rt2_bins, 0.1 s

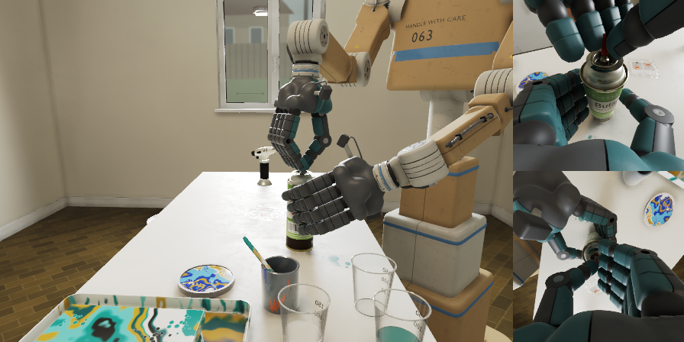R 642 -52 214, 8 0 -100, 90 -42 7, 0, tips 0 -14 180, 43 10 182, 14 10 182, -14 10 182, -43 10 182. L 648 -27 104, 33 -82 -47, -93 -37 0, 59, tips 0 52 180, 43 -32 183, 14 -33 183, -14 -32 183, -43 -32 183. Camera 1227 492 365, -62 -75 -22, -77 64 -1

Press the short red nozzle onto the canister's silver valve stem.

0 128 128 128 128 128 128 255 128 128 128 128 128 128 128 128 128 128 128 128 128 128 128 128 128 128 128 128 128 183 128 128 128 128 128 128 128 128 128 128 128 128 128 128 128
